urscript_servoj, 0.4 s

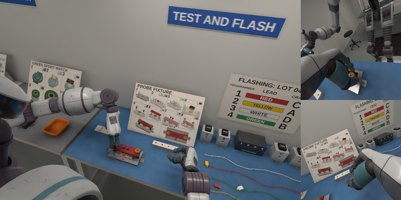R joints 16 47 2 128 50 -47 64, 610 -249 129, 25 75 -61, 95 -32 0, 11, tips 21 36 153, 23 81 155, 9 54 93. L joints 75 39 -58 107 99 -89 -70, 550 66 80, -2 -2 -100, 64 77 -2, 19, tips 31 -36 153, 34 -75 154, 8 -77 154. Torso joints 460. Camera 50 -398 858, 72 37 -59, 49 -87 4
servoj([0.2716, 0.8136, 0.0342, 2.2383, 0.8767, -0.8224, 1.1253]) # right
rq_move(231) # right
set_thumb([0.021, 0.036, 0.153]) # right
set_index([0.023, 0.081, 0.155]) # right
set_middle([0.009, 0.054, 0.093]) # right
servoj([1.3136, 0.6857, -1.0204, 1.8695, 1.7220, -1.5540, -1.2137]) # left
rq_move(213) # left
set_thumb([0.031, -0.036, 0.153]) # left
set_index([0.034, -0.075, 0.154]) # left
set_middle([0.008, -0.077, 0.154]) # left
set_torso([0.460])

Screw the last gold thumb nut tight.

set_thumb([0.021, 0.035, 0.153]) # right
servoj([1.3148, 0.6843, -1.0206, 1.8689, 1.7200, -1.5537, -1.2122]) # left
rq_move(171) # left
set_thumb([0.021, -0.027, 0.153]) # left
set_index([0.034, -0.087, 0.154]) # left
set_middle([0.008, -0.086, 0.154]) # left
